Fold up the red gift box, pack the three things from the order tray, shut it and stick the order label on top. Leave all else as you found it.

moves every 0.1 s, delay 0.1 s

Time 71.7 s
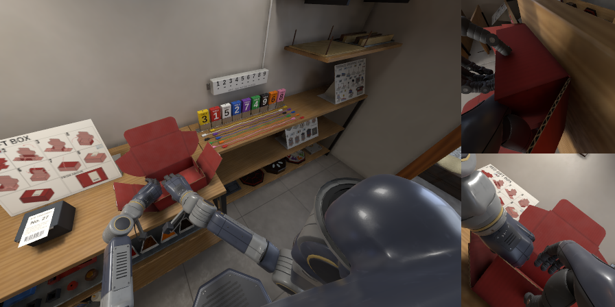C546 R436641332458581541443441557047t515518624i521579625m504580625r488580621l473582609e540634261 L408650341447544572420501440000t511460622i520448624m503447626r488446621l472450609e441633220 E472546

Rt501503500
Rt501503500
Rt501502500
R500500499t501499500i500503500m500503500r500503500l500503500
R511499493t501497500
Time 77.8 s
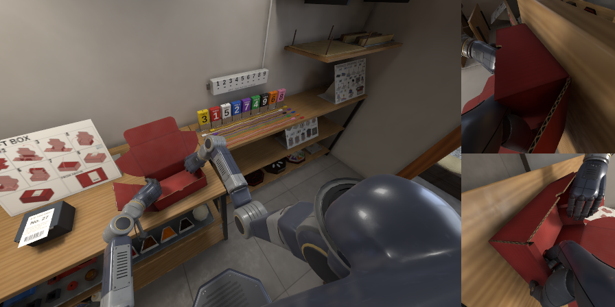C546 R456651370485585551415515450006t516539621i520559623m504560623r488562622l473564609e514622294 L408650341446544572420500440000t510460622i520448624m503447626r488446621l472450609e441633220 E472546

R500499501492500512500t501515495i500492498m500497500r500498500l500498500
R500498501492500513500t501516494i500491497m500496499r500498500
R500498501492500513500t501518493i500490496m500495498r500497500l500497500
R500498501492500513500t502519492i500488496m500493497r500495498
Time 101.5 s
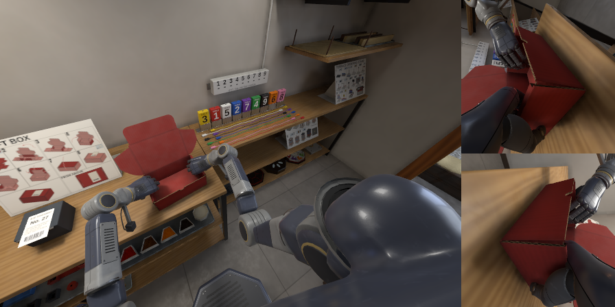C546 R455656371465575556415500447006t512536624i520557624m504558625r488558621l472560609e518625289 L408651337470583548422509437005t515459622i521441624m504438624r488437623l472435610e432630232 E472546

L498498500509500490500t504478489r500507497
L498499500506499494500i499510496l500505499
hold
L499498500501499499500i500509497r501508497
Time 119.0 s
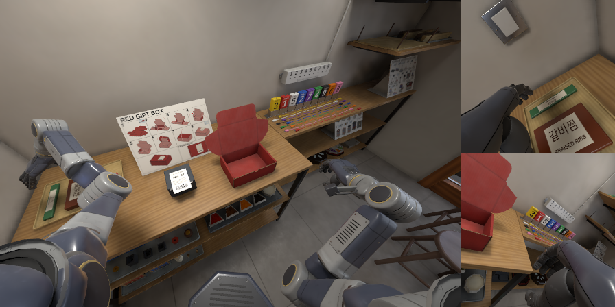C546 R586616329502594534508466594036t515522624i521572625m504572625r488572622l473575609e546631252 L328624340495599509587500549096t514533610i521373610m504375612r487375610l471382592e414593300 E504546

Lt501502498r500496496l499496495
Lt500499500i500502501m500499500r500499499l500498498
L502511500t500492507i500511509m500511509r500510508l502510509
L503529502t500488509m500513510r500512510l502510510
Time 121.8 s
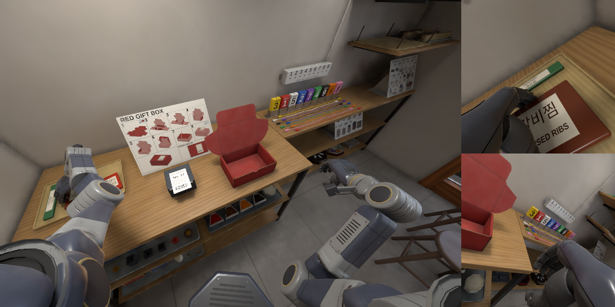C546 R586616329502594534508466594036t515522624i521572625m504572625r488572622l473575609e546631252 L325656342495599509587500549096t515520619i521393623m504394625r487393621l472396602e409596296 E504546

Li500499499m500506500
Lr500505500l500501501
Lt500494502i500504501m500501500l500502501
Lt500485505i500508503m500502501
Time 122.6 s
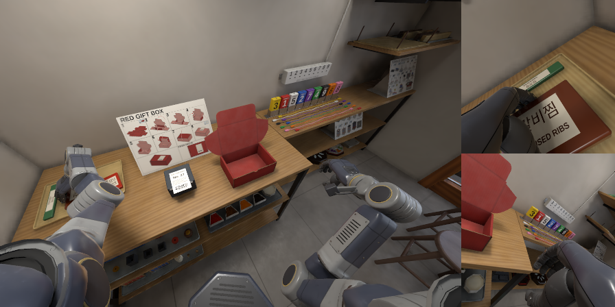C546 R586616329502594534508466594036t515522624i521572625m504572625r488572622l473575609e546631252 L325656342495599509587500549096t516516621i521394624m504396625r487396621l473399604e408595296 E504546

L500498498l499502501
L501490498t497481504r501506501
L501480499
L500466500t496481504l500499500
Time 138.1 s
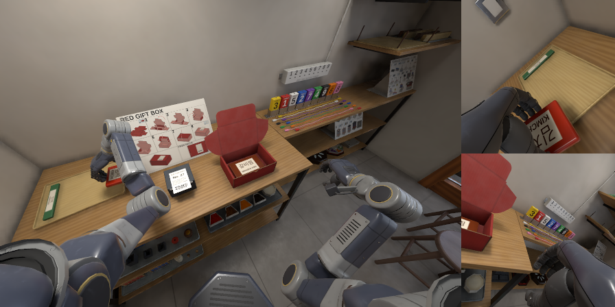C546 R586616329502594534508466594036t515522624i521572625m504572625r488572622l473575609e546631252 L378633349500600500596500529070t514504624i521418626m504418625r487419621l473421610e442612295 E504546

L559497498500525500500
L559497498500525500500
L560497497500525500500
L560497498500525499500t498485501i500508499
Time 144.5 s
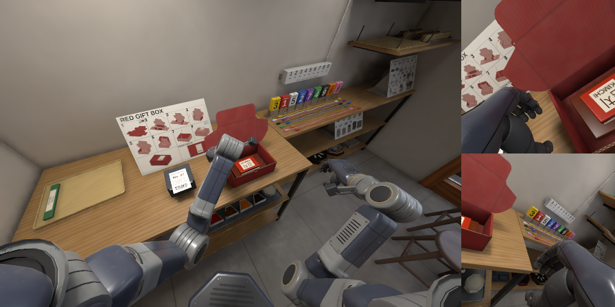C546 R586616329502594534508466594036t515522624i521572625m504572625r488572622l473575609e545631252 L484628353501600501546501411045t515484625i521424626m504424625r487423622l473421609e466624274 E504546

L441501486500487500500t500499500i500501500m500501500
L441501488501486500500i500499500m500499500
L441501489501485500500m500499500
L442502489501485500500t500501500m500499500
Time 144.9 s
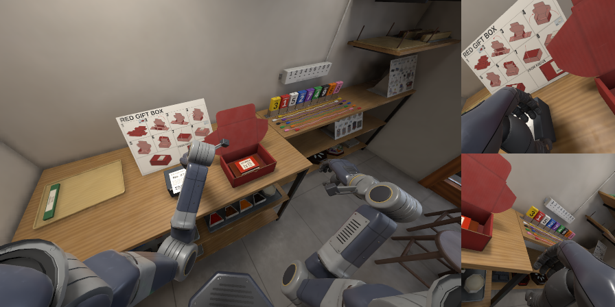C546 R586616329502594534508466594036t515522624i521572625m504572625r488572622l473575609e546631252 L458628348501600503564501423043t515482625i521424625m504424625r487423622l473421609e459628268 E504546

L442502489501485500500
L442501489501485500500
L442500490502485500500
L443501490502485500500
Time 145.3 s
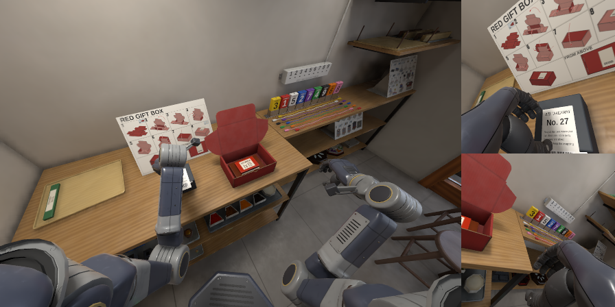C546 R586616329502594534508466594036t515522624i521572625m504572625r488572622l473575609e546631252 L433629344501600505579502439044t515483625i521424625m504424625r487423622l473421609e454629266 E504546

L443501490501485500500
L442501489501485500500
L442501489501485501500
L443501489501486501500
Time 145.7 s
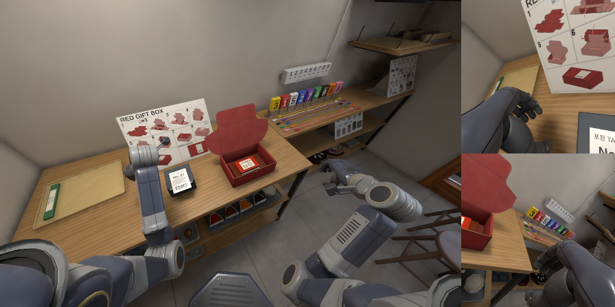C546 R586616329502594534508466594036t515522624i521572625m504572625r488572622l473575609e546631252 L408630340500600506591502459044t515483625i521424625m504424625r487423622l473421609e450629268 E504546

L443501490502486500500
L443500490502485500500
L443501489501485500500
L443501489502485500500
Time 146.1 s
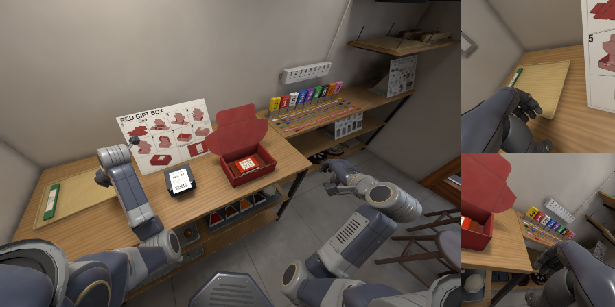C546 R586616329502594534508466594036t515522624i521572625m504572625r488572622l473575609e546631252 L379631336499600508598502483044t515483625i521424625m504424625r487423622l473421609e445626275 E504546

L443501489502485500500
L443500489501485501500
L444500490501485501500
L444501490502485500500
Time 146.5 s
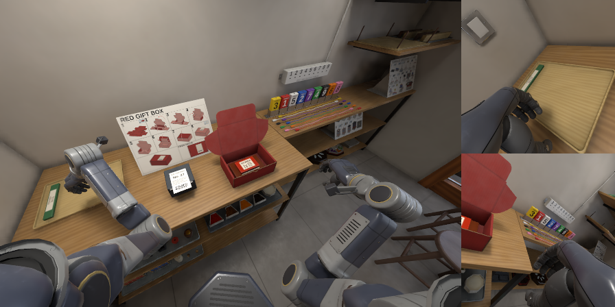C546 R586616329502594534508466594036t515522624i521572625m504572625r488572622l473575609e546631252 L357631332498600509600502502044t515483625i521424625m504424625r487423622l473421609e437620284 E504546

L443501490502485500500
L443500490502485501500
L443500490502485501500
L443500490501485501500
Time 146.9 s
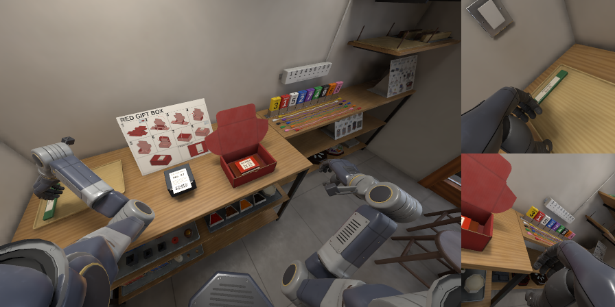C546 R586616329502594534508466594036t515522624i521572625m504572625r488572622l473575609e546631252 L332632328496599511597501525044t515483625i521424625m504424625r487423622l473421609e423610291 E504546

L445500490501486501500
L450501491502487501500
L455502492502488500500
L463508494501490500500
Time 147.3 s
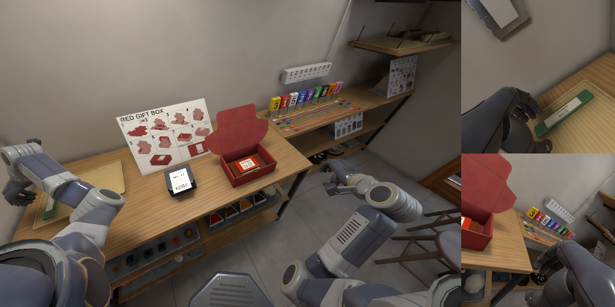C546 R586616329502594534508466594036t515522624i521572625m504572625r488572622l473575609e546631252 L309633325495599512590499543044t515483625i521424625m504424625r487423622l473421609e405596292 E504546

L476521496501493501500
L489525498
L497514499500499501500
L501502500
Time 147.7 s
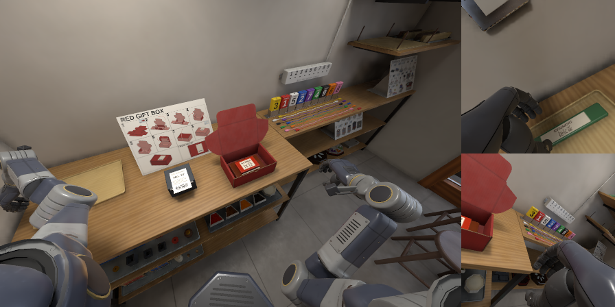C546 R586616329502594534508466594036t515522624i521572625m504572625r488572622l473575609e546631252 L302641324494599512587499549044t515483625i521424625m504424625r487423622l473421609e397589289 E504546

hold
hold
hold
hold
L503499499
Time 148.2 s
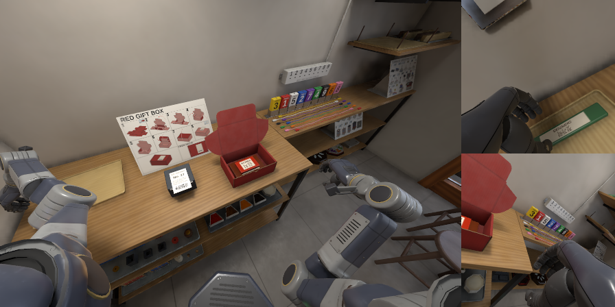C546 R586616329502594534508466594036t515522624i521572625m504572625r488572622l473575609e546631252 L302641324493599512587500549044t515483625i521424625m504424625r487423622l473421609e397590289 E504546

hold
L503499499
hold
hold
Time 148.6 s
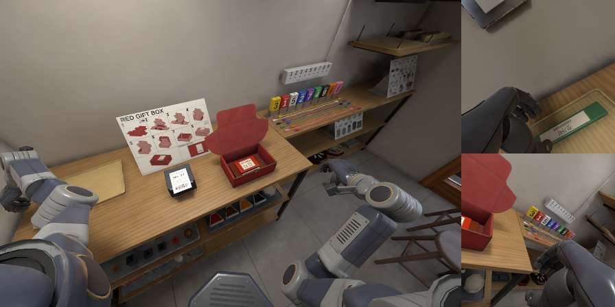C546 R586616329502594534508466594036t515522624i521572625m504572625r488572622l473575609e546631252 L303641324493599512587500549044t515483625i521424625m504424625r487423622l473421609e398591289 E504546

L504512497501500501500t500502500i500498500m500498500r500498500l500498500
L506525496502500501500
L506527497502500501500i500499500
L503520497
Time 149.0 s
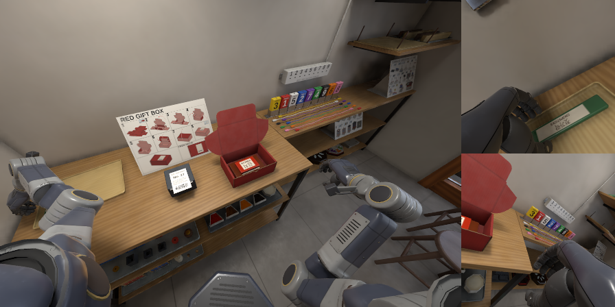C546 R586616329502594534508466594036t515522624i521572625m504572625r488572622l473575609e546631252 L304650323492599514587500549047t515484625i521422625m504422625r487421622l473420609e400595288 E504546

L502517498
L502514498
L501508499
hold
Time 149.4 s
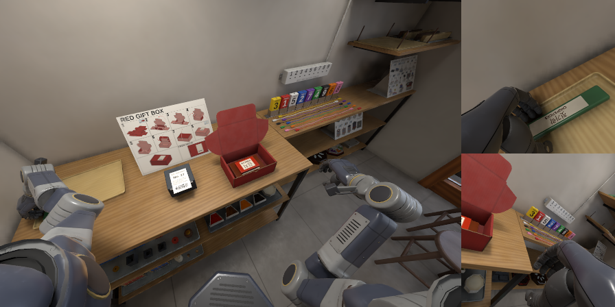C546 R586616329502594534508466594036t515522624i521572625m504572625r488572622l473575609e546631252 L305656323492599514587500549047t515484625i521422625m504422625r487421622l473419609e399596287 E504546

hold
Lt500495500i500504500m500503501r500504500l500503500
Lt500494500i500505500m500504501r500505500l500504500
Li500505500m500504500r500505500
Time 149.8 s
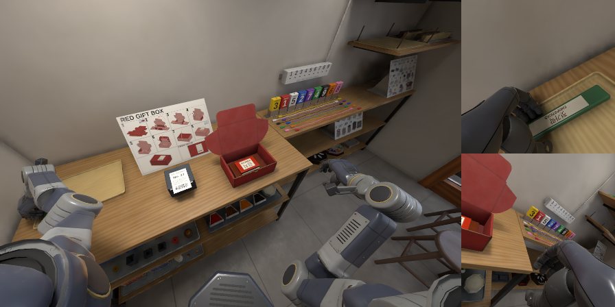C546 R586616329502594534508466594036t515522624i521572625m504572625r488572622l473575609e546631252 L304656323492599514587500549042t515481625i521425625m504423625r487424622l473422609e399596287 E504546

Lt500495500i500505500m500505500r500505500l500504500
Lt500496500i500505500m500505500r500505500l500504500
L502500499t500496500i500505500m500505500r500505500l500504500
Lt500495500i500505500m500505500r500505500l500504500
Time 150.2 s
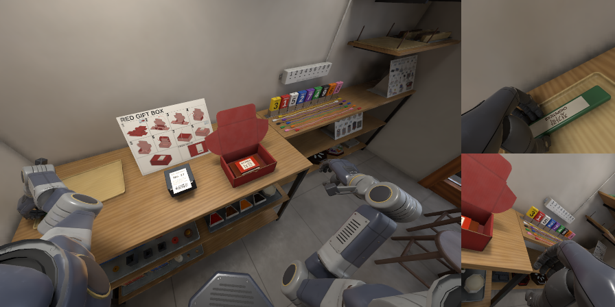C546 R586616329502594534508466594036t515522624i521572625m504572625r488572622l473575609e546631252 L304656323492599514587500549032t515476625i521431625m504428625r487430622l473427609e399596287 E504546

Lt500500499i501500500m500505500r500505500l500504500
Li500499500m500505500r500505500l500504500
Lm500505500r501500500l500505500
Lm500505500l500505500
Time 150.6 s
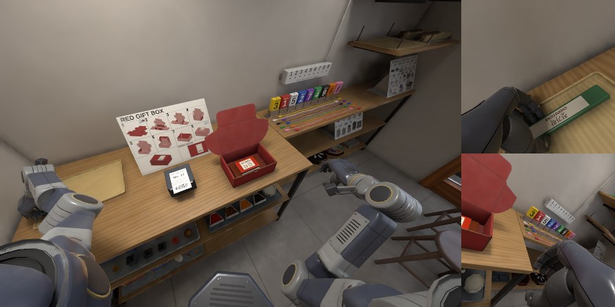C546 R586616329502594534508466594036t515522624i521572625m504572625r488572622l473575609e546631252 L304656323492599514587500549031t515478624i521431626m504433625r487434622l473432609e399596287 E504546

Lt500497500i500502500m500499500r500501500
Lt500491499i500505499m500501499r500502499
Lt501486497i500508498m500502499
Lt501486497m500503499r500502499
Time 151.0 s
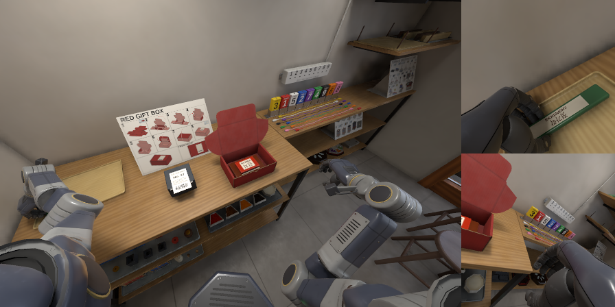C546 R586616329502594534508466594036t515522624i521572625m504572625r488572622l473575609e546631252 L305656323492599514587500549028t516476624i521433625m504433625r488434621l473435609e399596287 E504546

Lt500486497i500507498m500505499l500501500
L501498499
L501491499
L501481499
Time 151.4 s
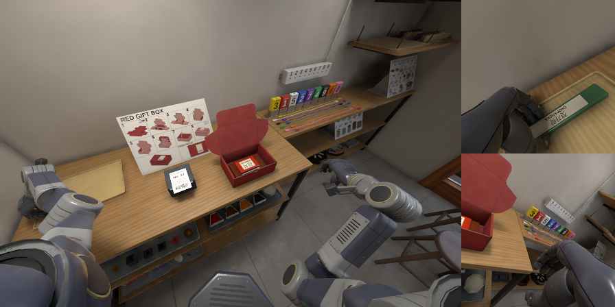C546 R586616329503594534508466594036t515522624i521572625m504572625r488572622l473575609e546631252 L305655323492599514587500549027t516476624i521433625m504434625r487434621l473436609e399596287 E504546

L501469499
L501461499e505494510
L501457499
L501459499
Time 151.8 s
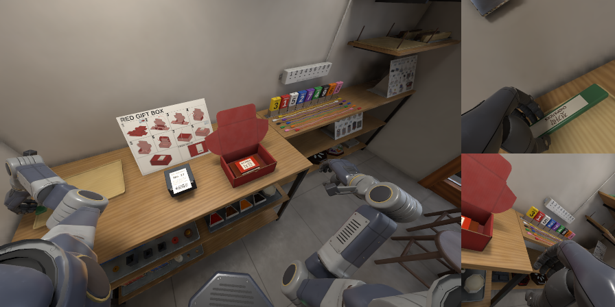C546 R586616329503594534508466594036t515522624i521572625m504572625r488572622l473575609e546631252 L305640323492599514587500549027t516476624i521433625m504434625r487434621l473436609e402595290 E504546

L500474499
hold
hold
hold
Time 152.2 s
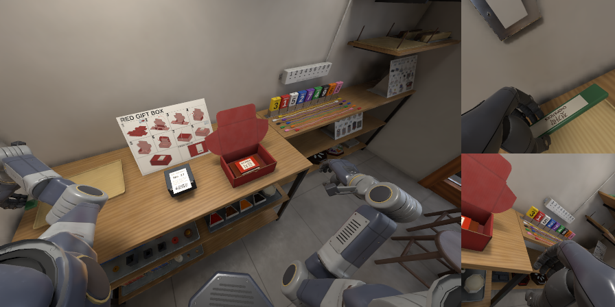C546 R586616329503594534508466594036t515522624i521572625m504572625r488572622l473575609e546631252 L305634323492599514587500549027t516476624i521433625m504434625r487434621l473436609e401593291 E504546

hold
L501498499
hold
L501498499
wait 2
L520498501500505500500
L540498503500511500500
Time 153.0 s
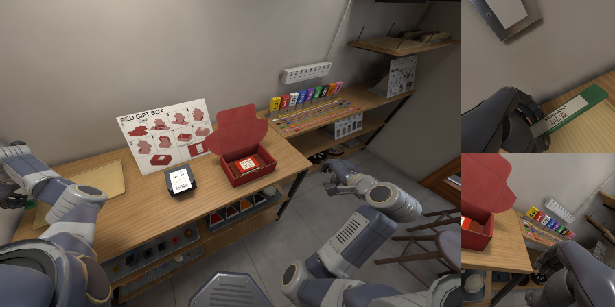C546 R586616329503594534508466594036t515522624i521572625m504572625r488572622l473575609e546631252 L308633323493599514588500547027t516476624i521433625m504434625r487434621l473436609e405596292 E504546

L551498505500514500500
L555497505500516500500
L558498506500517500500
L558499506500517500500
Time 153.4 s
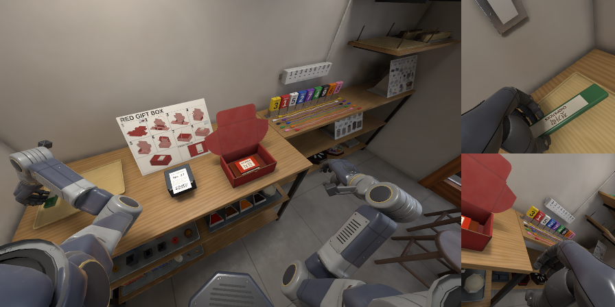C546 R586616329502594534508466594036t515522624i521572625m504572625r488572622l473575609e546631252 L334633326495599516597501522027t516476624i521433625m504434625r487434621l473436609e423612290 E504546

L558499506500518499500
L558499506500518499500
L558498506500517499500
L559498507500517499500
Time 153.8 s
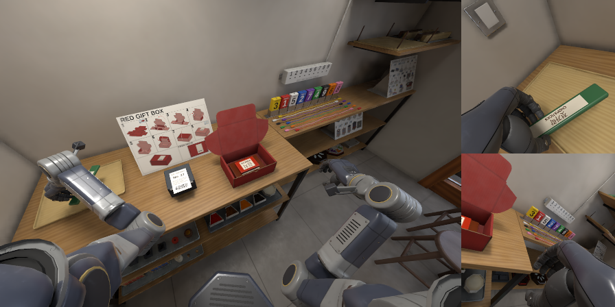C546 R586616329503594534508466594036t515522624i521572625m504572625r488572622l473575609e546631252 L356632329499599517600501500027t516476624i521433625m504434625r487434621l473436609e437622281 E504546

L559499507500517499500
L558499507500518499500
L558498506500518499500t499486497
L558498506500517499500
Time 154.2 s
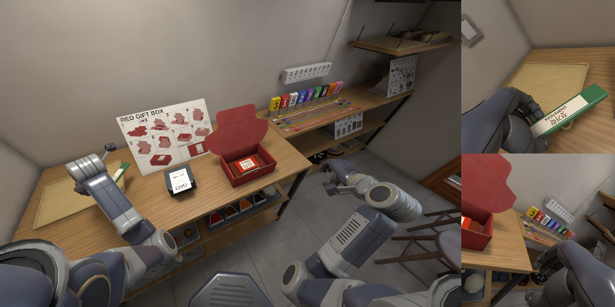C546 R586616329502594534508466594036t515522624i521572625m504572625r488572622l473575609e546631252 L381632332504599516596501474027t516476624i521433625m504434625r487434621l473436609e446629270 E504546

L558499507500517499500
L558499507500517499500
L558499507500518499500
L558499507499518499500
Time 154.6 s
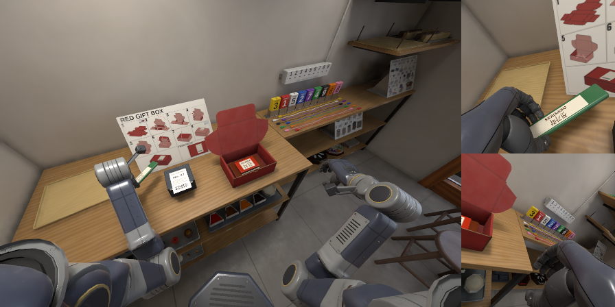C546 R586616329502594534508466594036t515522624i521572625m504572625r488572622l473575609e546631252 L406631335508599515586501450027t515476624i521433625m504434625r487434621l473436609e450632260 E504546

L558498507499517499500
L558499507500517499500
L557499507500517499500
L557498506500517499500
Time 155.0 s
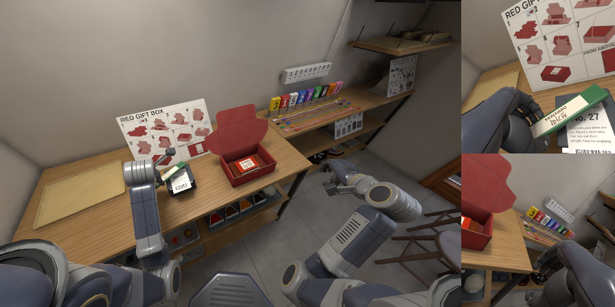C546 R586616329502594534508466594036t515522624i521572625m504572625r488572622l473575609e546631252 L432631338511599511571500429027t515476624i521433625m504434625r487434621l473436609e451632255 E504546

L557498506500517500500
L557498507500517500500
L556498510500515499500
L555499513500513499500
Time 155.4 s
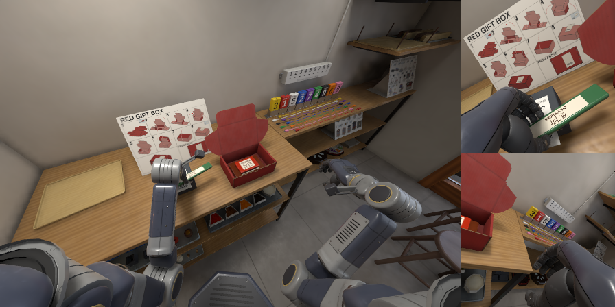C546 R586616329502594534508466594036t515522624i521572625m504572625r488572622l473575609e546631252 L457630341514599508551500414027t515476624i521433625m504434625r487434621l473436609e453632257 E504546

L552499517501510499500
L549500521501506500500
L547500524500503500500
L545500527
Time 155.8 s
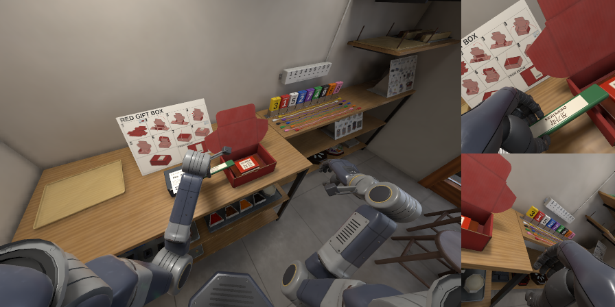C546 R586616329502594534508466594036t515522624i521572625m504572625r488572622l473575609e546631252 L479630350514599507542500409027t515476624i521433625m504434625r487434621l473436609e459629266 E504546

L544500528
L544500528
L544501528
L544501528
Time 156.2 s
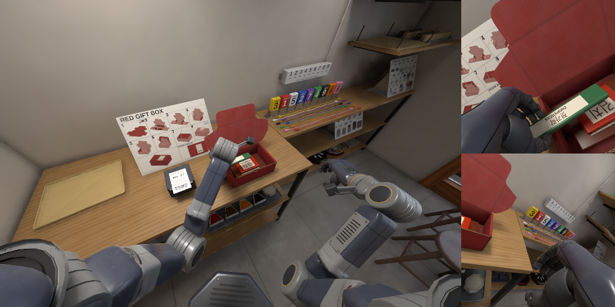C546 R586616329502594534508466594036t515522624i521572625m504572625r488572622l473575609e545631252 L499631362514599506542500409027t515476624i521433625m504434625r487434621l473436609e468621277 E504546

L538506525
L529516518
L517524511
L506526504
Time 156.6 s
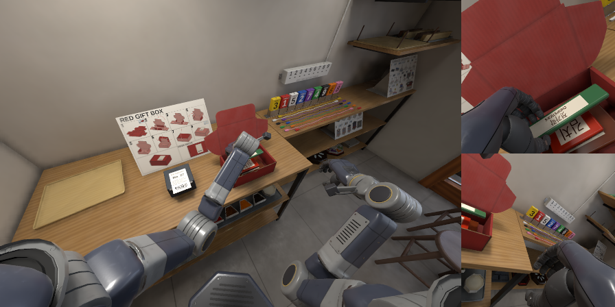C546 R586616329502594534508466594036t515522624i521572625m504572625r488572622l473575609e545631252 L512637371514599506542500409027t515476624i521433625m504434625r487434621l473436609e474616282 E504546

L499523500
L498518499
L498511499t500493498i500503499m500503499r500501500
L499504499t500499500i500501500m500501500r500501500
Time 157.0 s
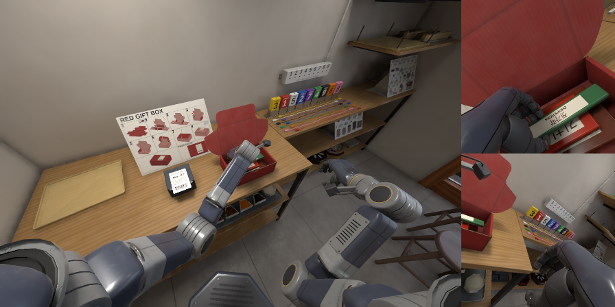C546 R586616329502594534508466594036t515522624i521572625m504572625r488572622l473575609e545631252 L513645371515599507542500409028t515476624i521433625m504434625r487434621l473436609e473617280 E504546

Lt500502500i500498500m500498500r500498500l500498500
Lt500502500i500497500m500497500r500497500l500497500
Lt500503500i500496500m500496500r500495500l500495500
Lt500505500i500494500m500493500r500491500l500490500
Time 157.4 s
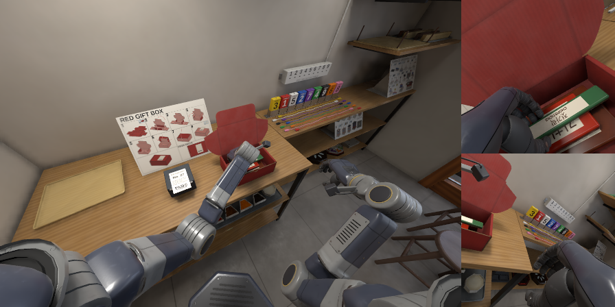C546 R586616329502594534508466594036t515522624i521572625m504572625r488572622l473575609e545631252 L513646371515599507542500409033t515479624i521430625m504431625r487431622l473433609e473617280 E504546

Lt500504500l500489500
Lm500495500l500491500
Lm500498500
Li500499500
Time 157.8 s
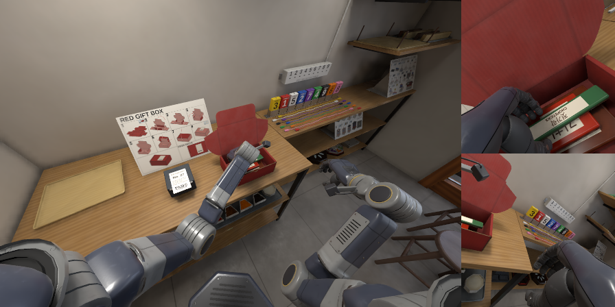C546 R586616329502594534508466594036t515522624i521572625m504572625r488572622l473575609e545631252 L513646371515599507542500409043t515482624i521424625m504424625r487424621l473421610e473617280 E504546

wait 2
L499496499
L499489499
L499484500
L500482499
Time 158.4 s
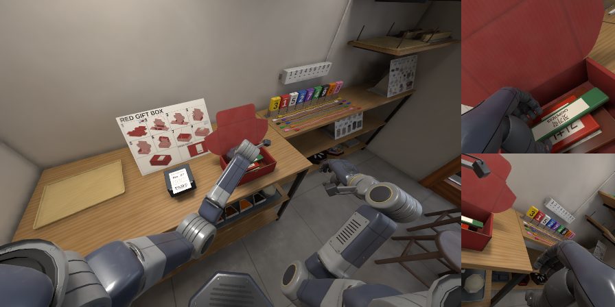C546 R586616329502594534508466594036t515522624i521572625m504572625r488572622l473575609e545631252 L513642371515599507542500409043t515483624i521424625m504424625r487424621l473421610e473617281 E504546

L500478498
L500471497
L500474497
L500487498
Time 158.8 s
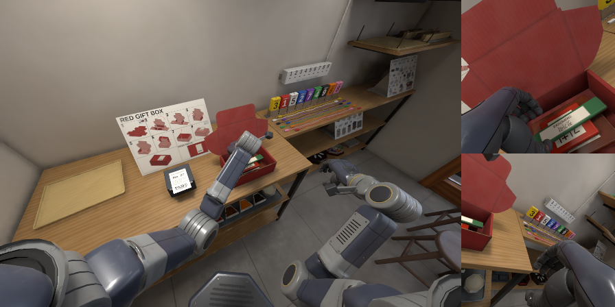C546 R586616329502594534508466594036t515522624i521572625m504572625r488572622l473575609e545631252 L513631370515599507542500409043t515483624i521424625m504424625r487424621l473421610e475614283 E504546

L499497499
hold
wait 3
L498500499
hold
